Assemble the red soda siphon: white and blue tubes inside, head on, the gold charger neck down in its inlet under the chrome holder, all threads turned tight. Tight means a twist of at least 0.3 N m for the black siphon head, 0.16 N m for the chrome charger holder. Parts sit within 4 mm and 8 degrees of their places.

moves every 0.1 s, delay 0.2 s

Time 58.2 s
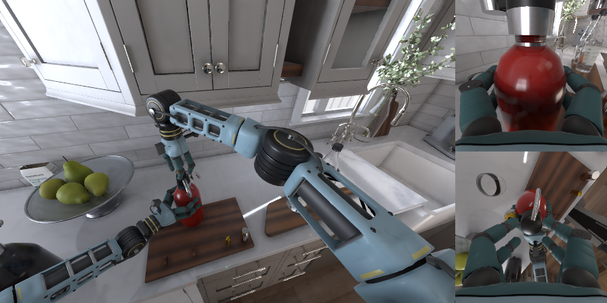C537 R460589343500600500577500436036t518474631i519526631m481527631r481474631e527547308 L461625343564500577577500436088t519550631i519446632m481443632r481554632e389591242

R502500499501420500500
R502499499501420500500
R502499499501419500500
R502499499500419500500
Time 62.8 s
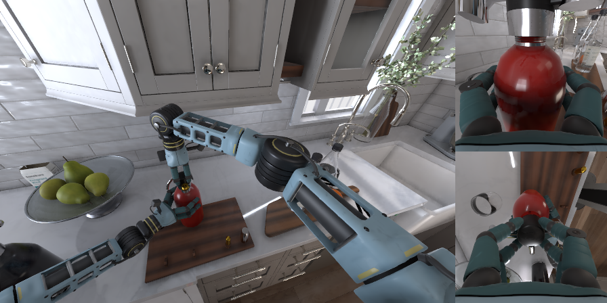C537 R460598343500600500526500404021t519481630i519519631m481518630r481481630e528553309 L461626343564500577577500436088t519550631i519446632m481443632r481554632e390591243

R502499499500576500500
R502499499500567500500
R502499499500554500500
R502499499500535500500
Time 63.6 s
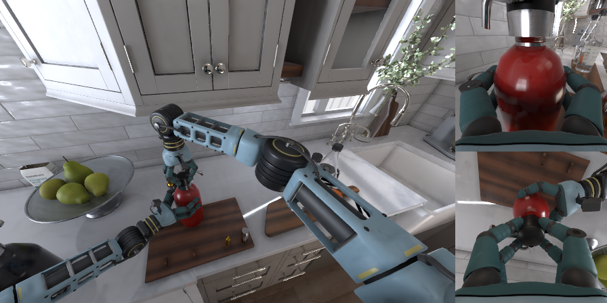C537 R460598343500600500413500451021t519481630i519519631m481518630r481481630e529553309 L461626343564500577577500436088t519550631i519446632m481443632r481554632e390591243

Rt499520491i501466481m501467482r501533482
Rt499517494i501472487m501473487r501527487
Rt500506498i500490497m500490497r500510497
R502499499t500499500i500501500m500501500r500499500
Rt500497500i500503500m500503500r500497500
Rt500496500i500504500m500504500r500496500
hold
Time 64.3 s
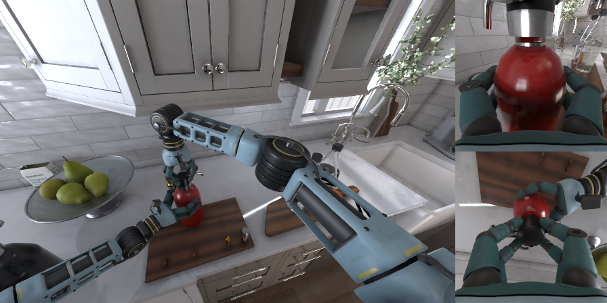C537 R460598343500600500412500452025t519480630i519521631m481520631r481479631e529553309 L461626343564500577577500436088t519550632i519446632m481443631r481553632e390591242

Rt500498500
hold
R501498499i500501500m500502500r500499500
R501490499t500499501i500502500r500498500
R502481499500499500500m500502500
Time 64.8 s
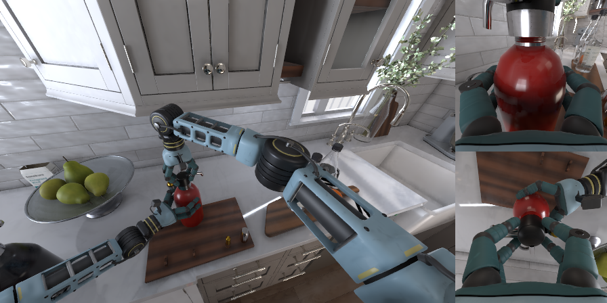C537 R460598343500600500412500453032t519476630i519524631m481524631r481476631e528553309 L461626343564500577577500436088t519550632i519446632m481443631r481553632e390591243

R502475498500496500500t499498501
R502476498500490500500m500501500
R501483498500476500500
R501490499500460500500
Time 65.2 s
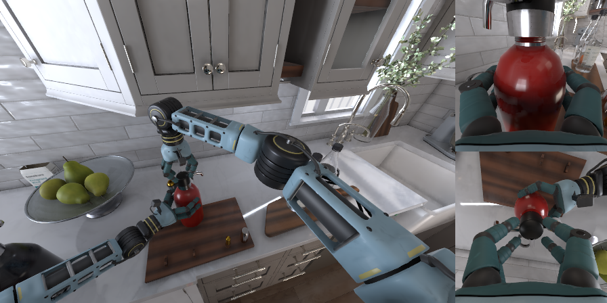C537 R460593343500600500413500451035t519474631i519526631m481526631r481474631e528551309 L461626343564500577577500436088t519550632i519446632m481443631r481553632e390591243

R502496499500444500500
R502498499500432500500
R502499499501425500500
R502499499501421500500
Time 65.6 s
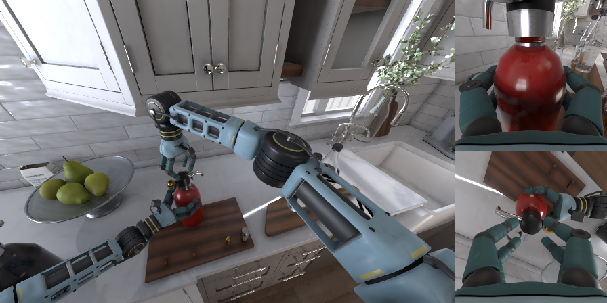C537 R460589343500600500442500418036t518474631i519526631m481526631r481474631e527548308 L461626343564500577577500436088t519550632i519446632m481443631r481553632e390591243

R502500498500420500500
R502500498500419500500
R501500498500420500500
R501499499500420500500
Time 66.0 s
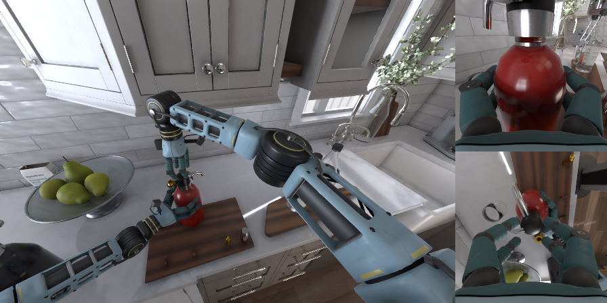C537 R460589343500600500523500403036t518474631i519526631m481526631r481474631e527548308 L461626343564500577577500436088t519550632i519446632m481443631r481553632e390591243

R502499499500420500500
R502499499500419500500
R502499499500419501500
R502499499500419501500
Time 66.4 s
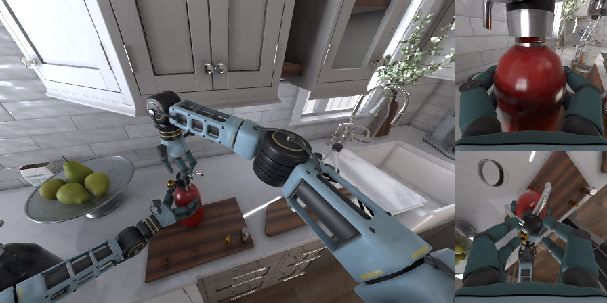C537 R460589343500600500590500455036t518474631i519526631m481526631r481474631e527548308 L461626343564500577577500436088t519550632i519446632m481443631r481553632e390591243

R502500499500420501500
R502500499501420500500
R502500499501420500500
R501499499500420500500
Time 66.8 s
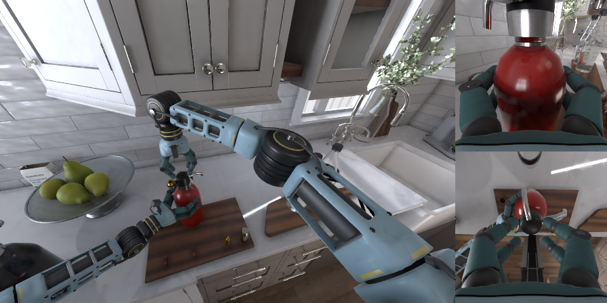C537 R460589343500600500591500541036t518474631i519526631m481526631r481474631e527548308 L461626343564500577577500436088t519550632i519446632m481443631r481553632e390591243

R501499499500419500500
R501499498500420500500
R502500498500426500500
R502501499500436500500
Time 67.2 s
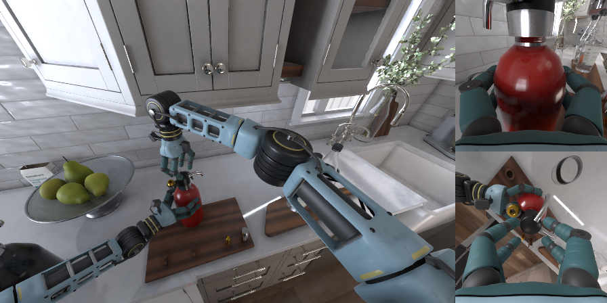C537 R460589343500600500527500596036t518474631i519526631m481526631r481474631e527547308 L460626343564500577577500436088t519550632i519446632m481443631r481553632e390591243

R502506499500452500500
R502513499500469500500 Li501546495m501540499r501458497
R502521499500483500500
R502525499
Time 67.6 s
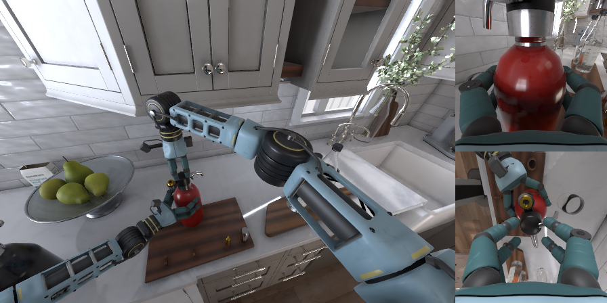C537 R460590343500600500462500592036t518474631i519526631m481526631r481474631e527548308 L461626343564500577577500436088t519550632i519446632m481443631r481553632e390591243

R502520499
hold
hold
hold
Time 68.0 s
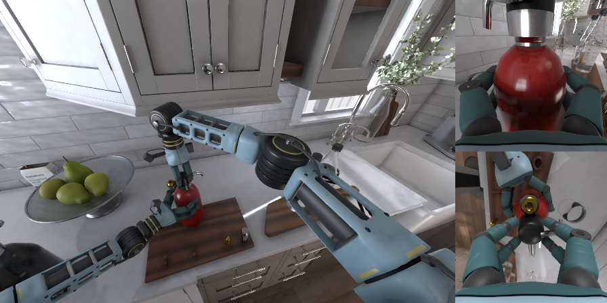C537 R460597343500600500452500588036t518474631i519526631m481526631r481474631e528551309 L461626343564500577577500436088t519550632i519446632m481442631r481553632e390591243

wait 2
R501500498500498501500t500506500i500495500m500495500r500505500
R501500498499496501500
Rt500506500i500495500r500505500
R502499499500497500500t500501500i500495500m500499500r500505500
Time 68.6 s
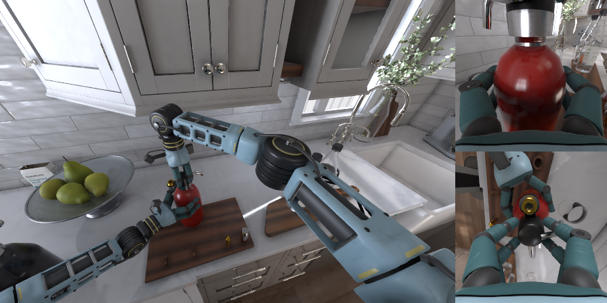C537 R460598343500600500452500588034t518475631i519525631m481525631r481475631e528551309 L461626343564500577577500436088t519550632i519446632m481442631r481553632e390591243

Rt500507497i500490497m500490497r500510497
R501499499500502500500t500520491i500472487m500471487r500528487
R501499499500514500500t500530484i500458473m500458474r500541474
R501499499500530500500t500530484i500456470m500456471r500543471
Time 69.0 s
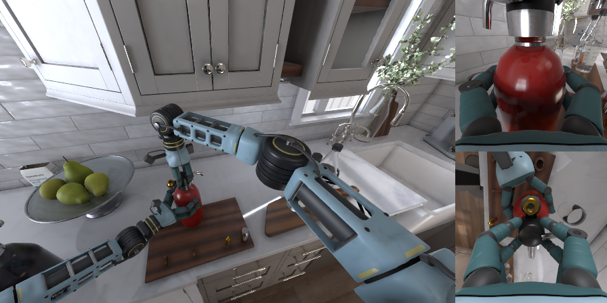C537 R460598343500600500449500586026t518479631i519521631m481522631r481479631e529552309 L461626343564500577577500436088t519550632i519445632m481442631r481553632e390591243

R502499498500548500500m500458471e499504499
R502499498500562500500i500458471 Li501547495m501540499r501458497
R502499498500570500500m500459472 Lt499470499i501547495m501540499r501458497
R502499499500574500500 Li501547495m501540499r501458497
